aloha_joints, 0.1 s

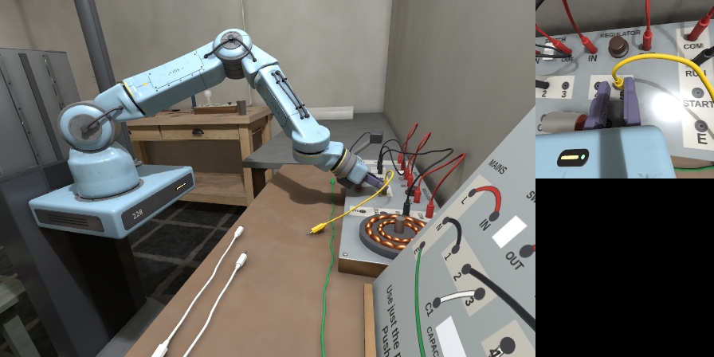R joints -38 65 -44 96 -14 -42 -112, 754 124 53, 83 13 -54, 16 -99 2, 21. Torso joints 514. Base. Camera 693 -494 304, -31 88 -35, 95 31 -7
[-0.669, 1.142, -0.767, 1.682, -0.253, -0.737, -1.953, 0.29, 0.514, 0.000, 0.000, 0.000]

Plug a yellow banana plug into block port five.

[-0.677, 1.090, -0.768, 1.760, -0.271, -0.786, -1.957, 0.29, 0.514, 0.000, 0.000, 0.000]
